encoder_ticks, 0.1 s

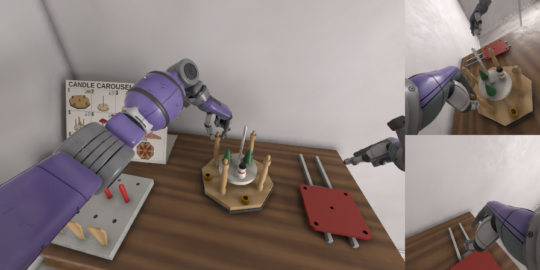R joints 131 72 -117 108 -139 47 -59, 598 -339 973, 44 39 -81, 66 -75 0, 22, tips 15 21 125, 15 73 126, 6 43 74, -10 40 66. L joints 99 9 -41 45 72 -83 -52, 655 37 962, 0 1 -100, -26 96 1, 6, tips 16 -31 124, 16 -60 125, 6 -45 62, -10 -43 56. Torso joints 418. Base. Head 9 36. Camera 178 13 1314, 80 12 -59, 15 -99 0
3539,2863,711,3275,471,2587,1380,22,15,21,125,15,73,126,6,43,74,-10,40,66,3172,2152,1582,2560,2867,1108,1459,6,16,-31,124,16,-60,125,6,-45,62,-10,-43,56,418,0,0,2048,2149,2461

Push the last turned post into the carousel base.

3539,2863,711,3275,471,2587,1380,22,15,21,125,15,73,125,6,43,74,-10,40,66,3167,2150,1581,2558,2866,1113,1456,0,16,-43,121,17,-50,122,6,-45,63,-10,-43,56,418,0,0,2048,2149,2461
